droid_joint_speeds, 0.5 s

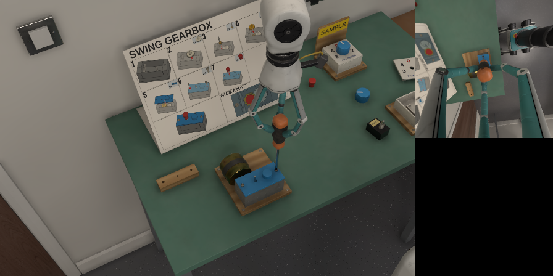R joints 107 25 -106 95 -74 81 109, 477 2 245, -2 1 -100, -74 67 2, 24, tips 0 -21 198, 19 11 199, -11 7 197. Torso joints 448. Base. Camera -60 374 1055, 57 -22 -79, -44 -89 -7

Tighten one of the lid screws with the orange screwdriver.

[0.09, 0.01, -0.09, 0.02, 0.07, -0.08, 1.17, 0.94, 0.000, -0.002, 0.000, 0.000, 0.000, 0.000, -0.002, 0.002, 0.000, 0.001, 0.000, 0.000, 0.000]
